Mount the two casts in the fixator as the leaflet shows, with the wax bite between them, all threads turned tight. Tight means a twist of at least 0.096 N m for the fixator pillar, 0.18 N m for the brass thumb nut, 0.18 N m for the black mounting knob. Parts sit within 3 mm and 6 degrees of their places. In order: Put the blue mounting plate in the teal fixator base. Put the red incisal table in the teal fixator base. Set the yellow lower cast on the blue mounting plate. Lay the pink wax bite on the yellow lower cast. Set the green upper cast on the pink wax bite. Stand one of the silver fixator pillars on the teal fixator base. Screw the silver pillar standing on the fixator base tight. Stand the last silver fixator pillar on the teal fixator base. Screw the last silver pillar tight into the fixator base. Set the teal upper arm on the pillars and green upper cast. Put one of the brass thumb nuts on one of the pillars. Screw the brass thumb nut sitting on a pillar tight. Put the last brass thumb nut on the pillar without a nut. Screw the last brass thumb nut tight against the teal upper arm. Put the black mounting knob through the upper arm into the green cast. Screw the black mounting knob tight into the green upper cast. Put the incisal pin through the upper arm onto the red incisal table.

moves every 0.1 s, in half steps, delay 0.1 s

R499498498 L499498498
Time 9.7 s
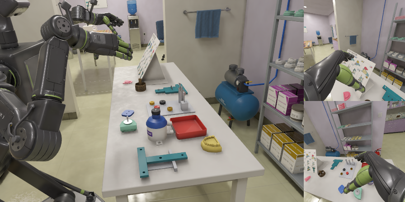C524 R457540448505566575599486506096t515488623i521606624m504606625r487607622l472604602e421572362 L446534575572568513480538409096t515512623i521394624m504394625r487393622l472396602e354530598

R499492498 L499492498
R499480498e500482500 L499478498e500480500
R499464498e499464498 L497462497e500464500
R499452498e500456500 L497452497e500456500
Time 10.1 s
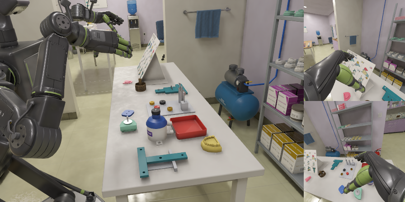C524 R457537448504566575599486506096t515488623i521606624m504606625r487607622l472604602e422570362 L446530575572568512480537409096t515512623i521394624m504394625r487393622l472396602e354528598

R497454497e501458502 L499454498e500458500
R496460498e499462498 L499460498e501462502
R497476500e496474498 L499476498e501476502
hold
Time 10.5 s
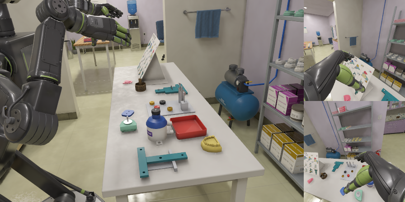C524 R457528448505566575599486506096t515488623i521606624m504606625r487607622l472604602e422561362 L447521575572568513480538409096t515512623i521394624m504394625r487393622l472396602e354518598

hold
hold
hold
L496496498
hold
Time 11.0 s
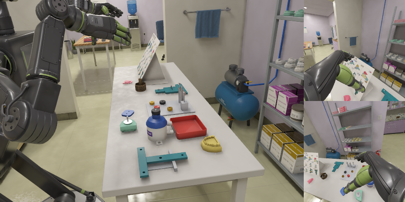C524 R457528448504566575599487506096t515488623i521606624m504606625r487607622l472604602e421560362 L447521575572568512480537409096t515512623i521394624m504394625r487393622l472396602e354517598

L497500500
L495502504497498500500
L493506508493496498500e494508502
L492510509492496496500e490512503
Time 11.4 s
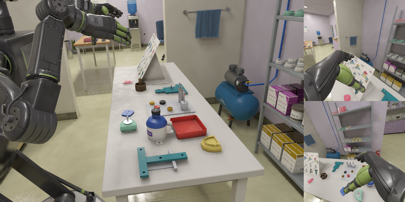C524 R457528448504566575599487506096t515488623i521606624m504606625r487607622l472604602e421560362 L446522576572568512481536409096t515512623i521394624m504394625r487393622l472396602e354518599

L490514510490496498500e494522505
L490518510489494499500e498526507
L492522509486494498500e498528507
L495524507485496497500e499530506
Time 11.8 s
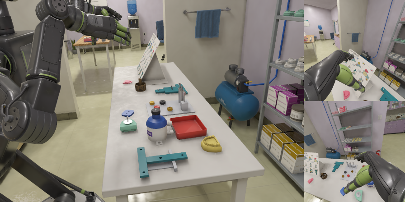C524 R457528448504566575599486506096t515488623i521606624m504606625r487607622l472604602e421560362 L445526578573568509485529405096t515512623i521394624m504394625r487393622l472396602e353523600

L497526503483496498500
L499528498483496498500e511536507
L502528490483498498500e515534506
L506526485483500498500e519534508
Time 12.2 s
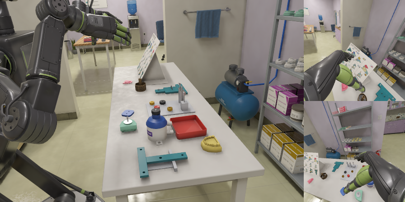C524 R457528448504566575599486506096t515488623i521606624m504606625r487607622l472604602e421560362 L445532578574567502488516402096t515512623i521394624m504394625r487393622l472396602e354530601

L508526478485502497500e525530506
L510522471488504497500e528526503
L512518467489504499500e534524501
L515514465490506500500e536520500
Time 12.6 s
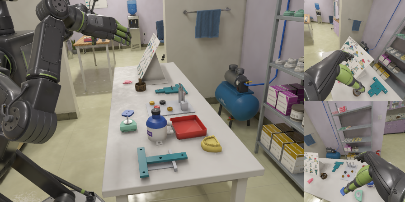C524 R457528448504566575599486506096t515488623i521606624m504606625r487607622l472604602e421560362 L447538573575566494487505401096t515512623i521394624m504394625r487393622l472396602e359537602

Re499498498 L516512462492506499500e534510498
Re501500502 L513508462494506499500e533504496
L508502463497506500500e532502495
Re502500499 L508502465499506498500e529496497
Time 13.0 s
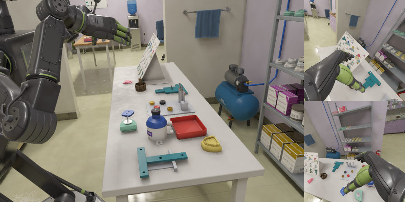C524 R457528448504566575599487506096t515488623i521606624m504606625r487607622l472604602e421560362 L451541565575565486482500402096t515512623i521394624m504394625r487393622l472396602e367539602

L507500471499506498500e525492493
L506496475500504500500e523496497
L504498479500502500500e519494498
L502498483502502499500e513492497
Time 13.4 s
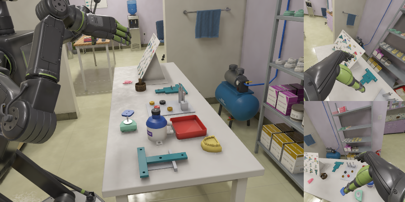C524 R457528448504566575599486506096t515488623i521606624m504606625r487607622l472604602e421559362 L453541559575564484479499402096t515512623i521394624m504394625r487393622l472396602e373538601

L500496487e509492498
L499496493500502500500
hold
hold
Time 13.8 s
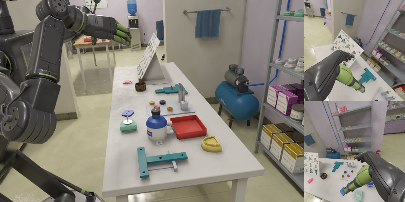C524 R457528448504566575599487506096t515488623i521606624m504606625r487607622l472604602e421559362 L453541557575564483478500403096t515512623i521394624m504394625r487393622l472396602e375537600

hold
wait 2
L495496497
hold
hold
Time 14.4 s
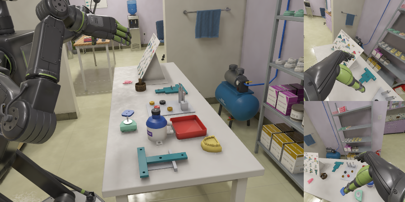C524 R457528448504566575599487506096t515488623i521606624m504606625r487607622l472604602e421559362 L453541557575564483478500403096t515512623i521394624m504394625r487393622l472396602e375537600

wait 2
R496498501503500500500
R491494505505498503500
R486492508509498508500e499498496
R483490511514498512500e497494497
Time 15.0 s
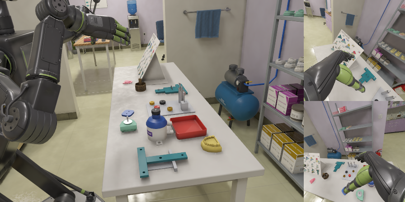C524 R456527449503564577599488506096t515488623i521606624m504606625r487607622l472604602e421560362 L453541557575564483478500403096t515512623i521394624m504394625r487393622l472396602e375537600

R478486515518496513500e495494494
R474484518521496517500e494494489
R469482522523496522500e495490491
R465480523528494529500e494490492
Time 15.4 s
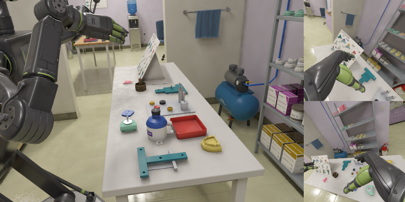C524 R451524453494552585600499508096t515488623i521606624m504606625r487607622l472604602e420558360 L453541557575564483478500403096t515512623i521394624m504394625r487393622l472396602e375537600

R462476523532494533500e490490488
R458474521533492538500e489488486
R455468521534492545500e490486485
R455466518536492551500e489486486
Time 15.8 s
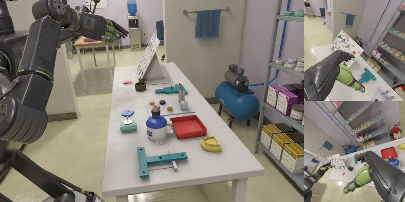C524 R442518459478526594596523516096t515488623i521606624m504606625r487607622l472604602e418556358 L453541557575564483478500403096t515512623i521394624m504394625r487393622l472396602e375537600

R454464516538492557500e486486486
R456462512539492564500e485488484
R458458508538492572500e485484484
R463456504537492578500e483484483
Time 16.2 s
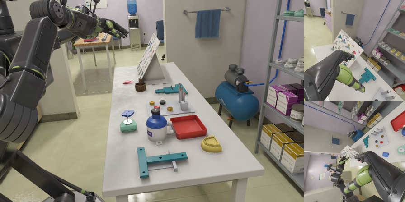C524 R432509463469486594575557533096t515488623i521606624m504606625r487607622l472604602e415553354 L453541557575564483478500403096t515512623i521394624m504394625r487393622l472396602e375537600

R469454499538490582500e481484482
R476454496536490589500e482488481
R484456493534490593500e482484484
R490458488536488599500e478486482
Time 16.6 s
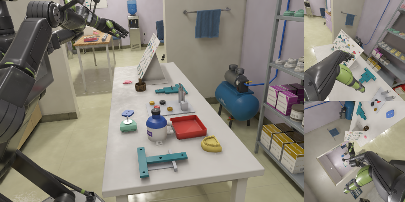C524 R426497463487445583524579556096t515488623i521606624m504606625r487607622l472604602e412549350 L453541557575564483478500403096t515512623i521394624m504394625r487393622l472396602e375537600

R500462484536488602500e477488480
R509466480537486606500e476488483
R517468476541484608500e475486484
R529466472546486612500e477488485
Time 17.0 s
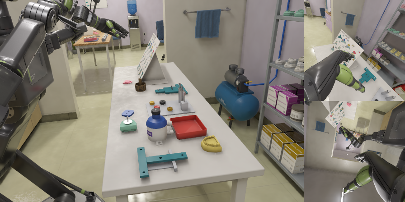C524 R429488459532432565460553575096t515488623i521606624m504606625r487607622l472604602e406545346 L453541557575564483478500403096t515512623i521394624m504394625r487393622l472396602e375537600

R544464462555488613500
R555468453562488609500
R561478448565490604500
R566492445567494600500
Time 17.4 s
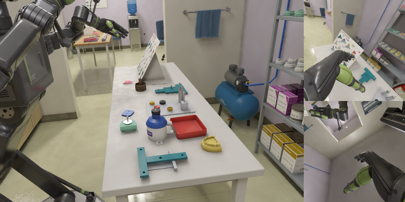C524 R442482449577457546440472575096t515488623i521606624m504606625r487607622l472604602e401542343 L453541557575564483478500403096t515512623i521394624m504394625r487393622l472396602e375537600

R569506439570496597500e484492490
R568522435572500593500e482490491
R561534433573504588500e481492492 Le498500501
R555546431572508580500e482494491
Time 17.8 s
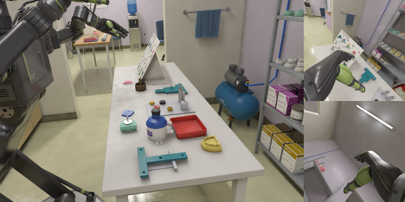C524 R458487436593500537485409539096t515488623i521606624m504606625r487607622l472604602e397541341 L453541557575564483478500403096t515512623i521394624m504394625r487393622l472396602e375537600

R548556428573514575500e484494493 Le499498498
R539564430571520569500e484494493
R529568431567524561500e485494494
R519570431564528557500e485494494
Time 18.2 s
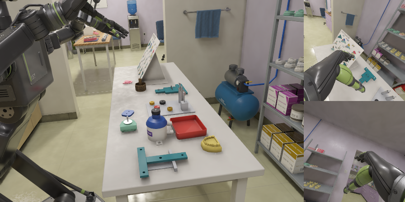C524 R468501420587532538540410484096t515488623i521606624m504606625r487607622l472604602e393539339 L453541556575564483478500403096t515512623i521394624m504394625r487393622l472396602e375537600

R509574434560530552500e486496496
R498570437552534546500e488496494
R491568441547536542500e492496496
R486564444542536536500e492494499
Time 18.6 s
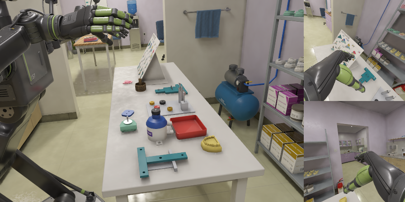C524 R470518406580548537559447439096t515488623i521606624m504606625r487607622l472604602e389538338 L453541556575564483478500403096t515512623i521394624m504394625r487393622l472396602e375537600

R480560449535534531500
R475552453530534527500
R475546459524532524500
R474538464521528519500
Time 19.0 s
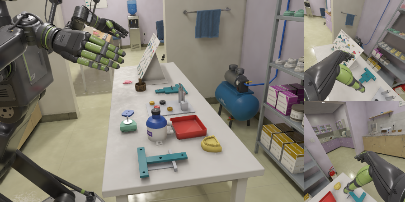C524 R466532395576557531549480415096t515488623i521606624m504606625r487607622l472604602e387538337 L453541556575564483478500403096t515512623i521394624m504394625r487393622l472396602e375537600

R475532469517526517500
R477526475511522514500
R482520481509516511500
R487512487506512508500
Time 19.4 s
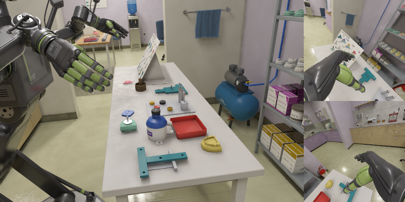C524 R461539388574563524534496406096t515488623i521606624m504606625r487607622l472604602e386538337 L453541556575564483478500403096t515512623i521394624m504394625r487393622l472396602e375537600

R491508492504508505500
R495502497
hold
hold
